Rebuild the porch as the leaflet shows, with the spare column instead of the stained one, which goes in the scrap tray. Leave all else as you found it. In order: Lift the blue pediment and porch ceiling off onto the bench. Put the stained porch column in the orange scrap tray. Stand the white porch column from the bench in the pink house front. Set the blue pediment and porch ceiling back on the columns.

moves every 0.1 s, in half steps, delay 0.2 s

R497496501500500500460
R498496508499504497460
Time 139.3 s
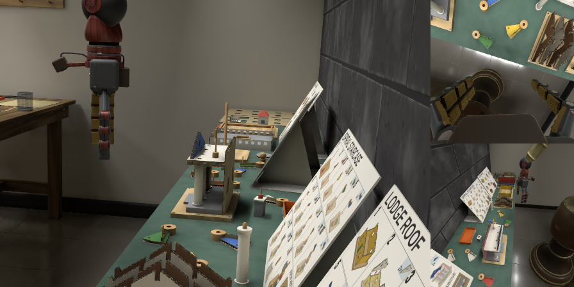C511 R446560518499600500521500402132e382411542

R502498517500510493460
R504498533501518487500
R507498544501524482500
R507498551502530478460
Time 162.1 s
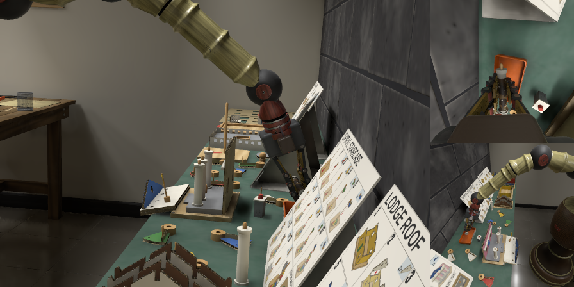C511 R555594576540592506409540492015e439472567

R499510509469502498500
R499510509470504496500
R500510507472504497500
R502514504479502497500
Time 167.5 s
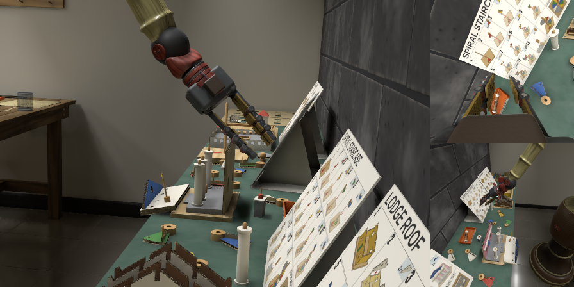C511 R520557535568568473428557460037e410425557

R455520418462516510500
R468526432462516513500
R475534444462516517500
R483538450464514518500
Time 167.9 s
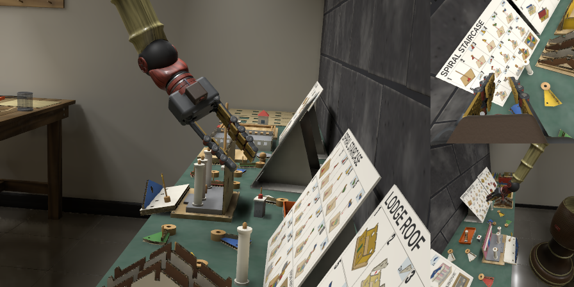C511 R511562518560562450420540455037e414429556

R489544456466514522500
R493546461469516521500
R499548469471516522500
R502546478474512520500
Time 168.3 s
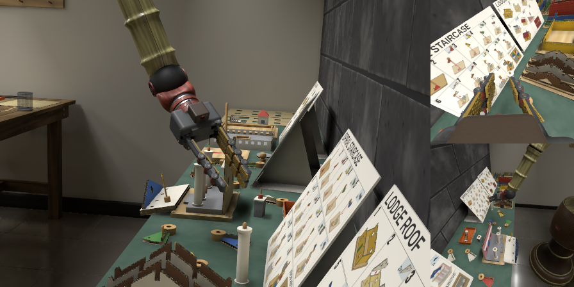C511 R508571508545556431412517456037e423441558

R502536485482510515500
R501520491488506509500
R499506497
hold
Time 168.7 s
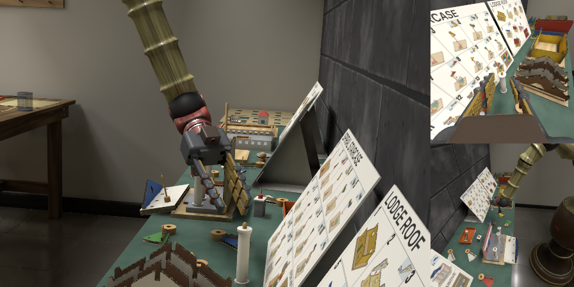C511 R509579504533550420408501462037e431453560

hold
hold
hold
hold
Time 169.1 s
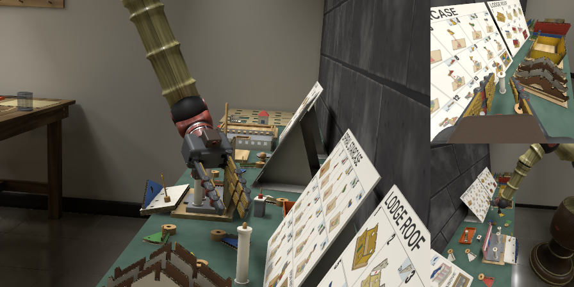C511 R509579504533550420408500462037e431454560

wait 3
R498496503
hold
Re492522505
hold
hold
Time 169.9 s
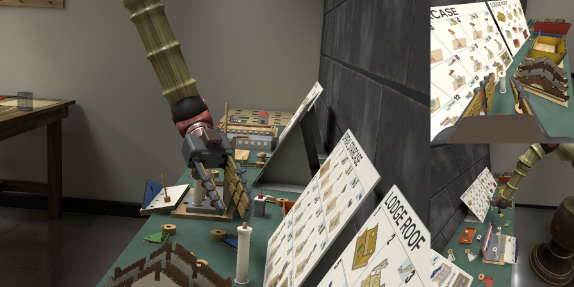C511 R509579504533550420408500462037e431454560

R502512489500500500507
R505526480
R507536472
R511534469
R511534469
R511536469
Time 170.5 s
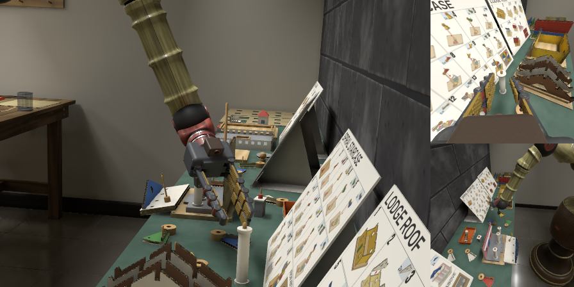C511 R511585500533550420407500462039e434461557

R509532473
R507528476
R503512488
hold
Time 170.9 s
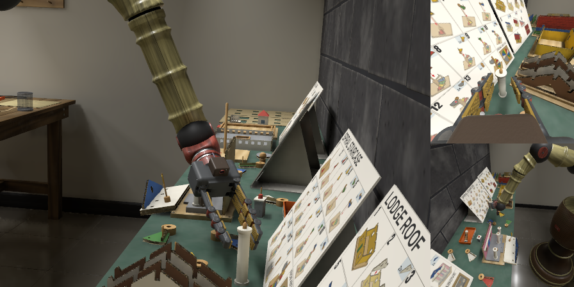C511 R514593494533550420407500462044e437468553

R497494501
hold
hold
hold
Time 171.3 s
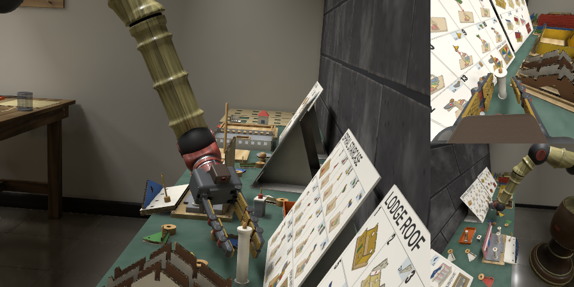C511 R514594493533550420408500462044e437469552

R499494502
R499492502498500499500
hold
R497496501
hold
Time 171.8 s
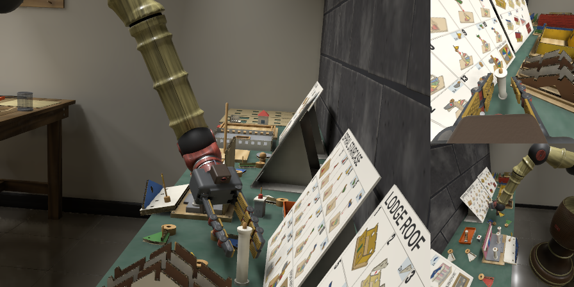C511 R514594493533549420408500462044e437469553

hold
R497496501500500500471
hold
hold
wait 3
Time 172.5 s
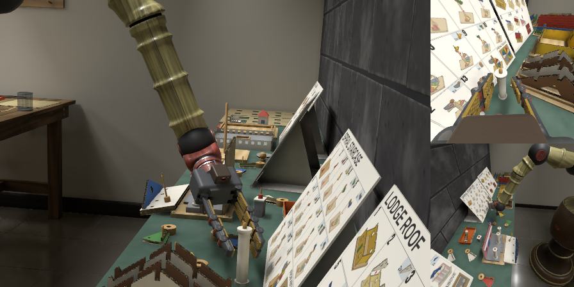C511 R514594492533550420408500462040e437469552

hold
hold
hold
R497496501500500500494
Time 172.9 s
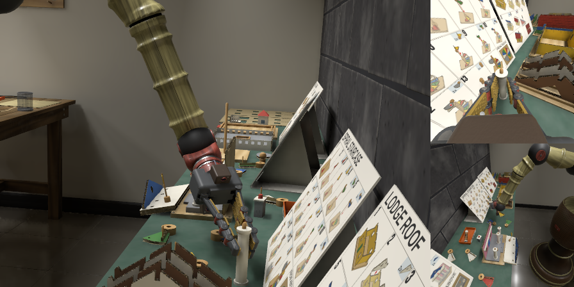C511 R514594492533549420408500462020e437469552

R496484502
R497464505
R494448518500496500500
R486446536500490500500
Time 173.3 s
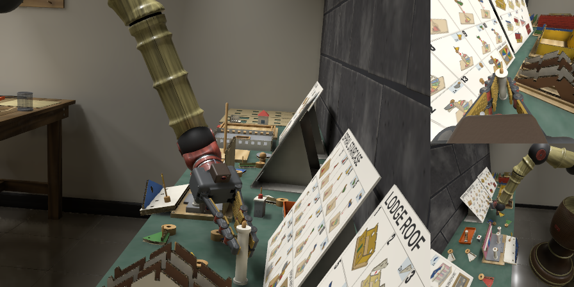C511 R514592493533549420408500462019e436467553

R478452561500484500500
R471454585500480500500
R467458599500476500500
R463460606500474500500
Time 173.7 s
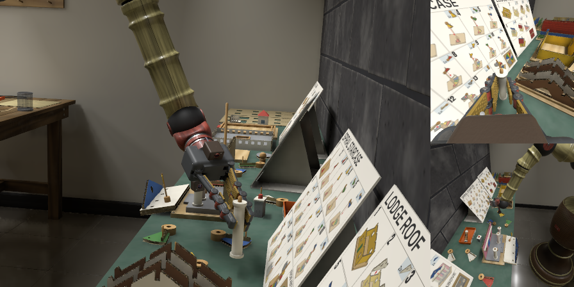C511 R510582504542550424412500452019e431455558

R459464606500474500500
R457468605500474500500
R454474605499476502500
R451476606499476502500
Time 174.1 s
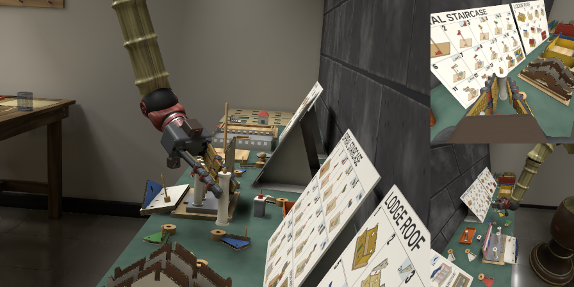C511 R503575526556550433423500436019e424443569

R451480606500476500500
R450480605500476500500
R450482605500476500500
R450482605500476500500
